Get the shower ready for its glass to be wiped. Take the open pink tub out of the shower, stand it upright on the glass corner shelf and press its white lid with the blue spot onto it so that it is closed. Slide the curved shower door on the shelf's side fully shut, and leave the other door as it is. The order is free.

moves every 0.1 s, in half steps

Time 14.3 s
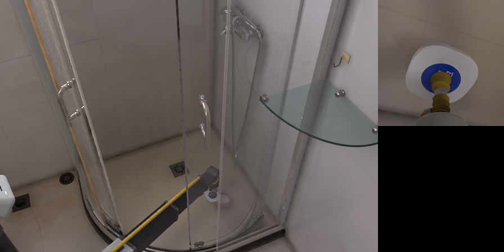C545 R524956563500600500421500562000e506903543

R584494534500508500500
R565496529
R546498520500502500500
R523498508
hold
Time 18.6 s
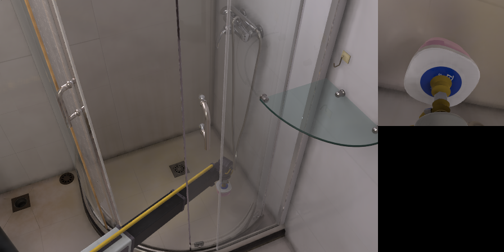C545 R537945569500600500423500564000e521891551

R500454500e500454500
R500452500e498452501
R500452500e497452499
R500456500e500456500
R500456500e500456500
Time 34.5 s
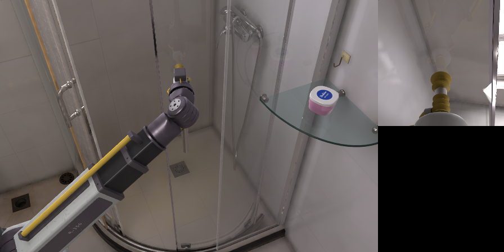C545 R486677488496500600400500496000e469690430

R432502507500512500500
R435502507500512500500
R439502507500510500500
R448502509500508500500
R458502508500508500500
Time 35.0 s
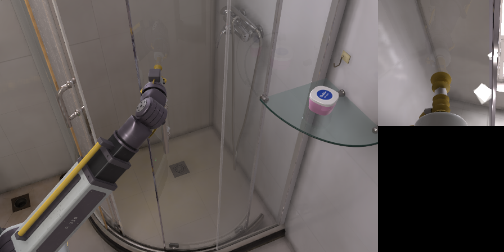C545 R471677488507500600400500507000e450692430

R470502508
R479502508500504500500
R482502506
R482502506500502500500
R482502506500502500500
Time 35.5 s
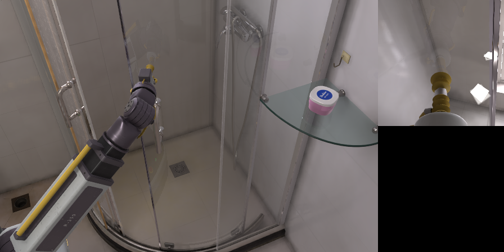C545 R466677488510500599401500510000e444692430

R483502507500502500500
hold
R498502504
hold
hold
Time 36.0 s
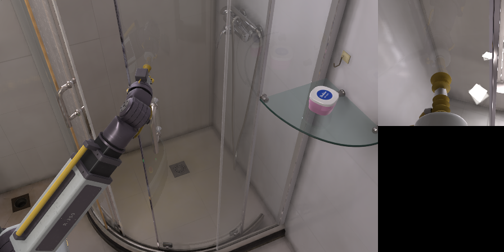C545 R464677489511500599401500511000e442692430

R500502500500500500530
R501502497
R500502493
R500502488
R498498480
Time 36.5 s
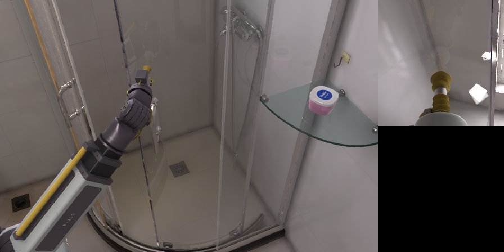C545 R464677487511500599401500511040e442693428

R494494466
R493488444
R491484429
R490484423
R490484427
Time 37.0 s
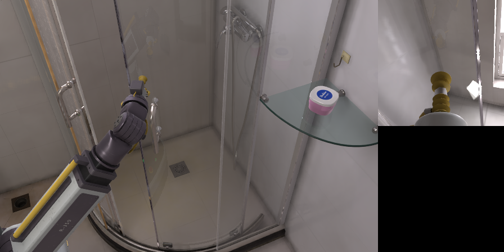C545 R462674470511500599401500511040e440691416

R494488441
R496492461
R498496480
hold
hold
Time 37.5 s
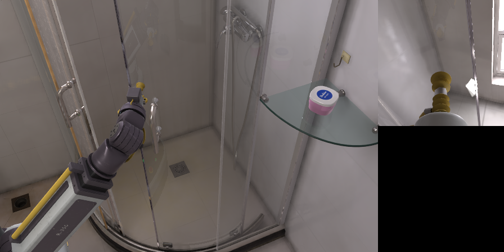C545 R461672463511500599401500511040e439690408

hold
hold
hold
hold
hold
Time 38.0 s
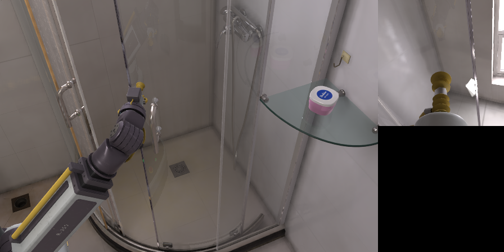C545 R461672463511500599401500511040e439690408

hold
hold
hold
hold
hold
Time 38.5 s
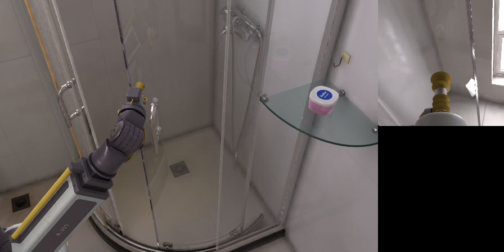C545 R461672463511500599401500511040e439690408

done
